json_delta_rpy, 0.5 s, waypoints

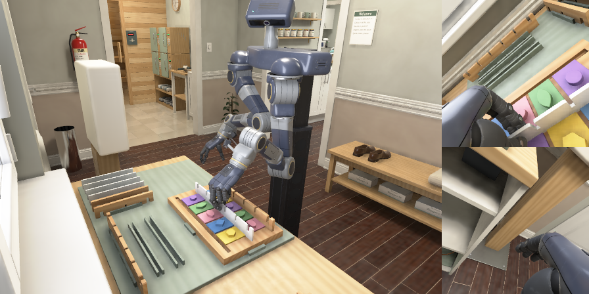R 211 -240 786, 0 0 -100, 100 0 0, 96, tips 15 -12 123, 21 106 124, 4 106 125, -13 107 122, -28 104 102. L 391 393 927, 2 4 -100, -96 -27 -4, 2, tips 15 -36 125, 24 -54 126, 7 -54 127, -10 -40 60, -20 -38 54. Base. Camera 656 1145 1448, -31 -87 -37, -94 33 1

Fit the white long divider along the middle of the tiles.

{"right": {"position": {"x": 0.0, "y": 0.2, "z": 0.1}}, "left": {"position": {"x": 0.3, "y": 0.1, "z": -0.9}, "grip": 0.25, "thumb": {"thumb_x": -0.1, "thumb_y": 9.8, "thumb_z": -0.6}, "index": {"index_x": -0.1, "index_y": -12.7, "index_z": -0.2}, "middle": {"middle_x": 0.0, "middle_y": -12.9, "middle_z": -1.2}, "ring": {"ring_x": 0.0, "ring_y": 0.0, "ring_z": 2.0}, "little": {"little_x": 0.0, "little_y": 0.0, "little_z": 2.0}}, "base": {"forward": -0.2, "left": 0.0, "turn_left": 0.0}}
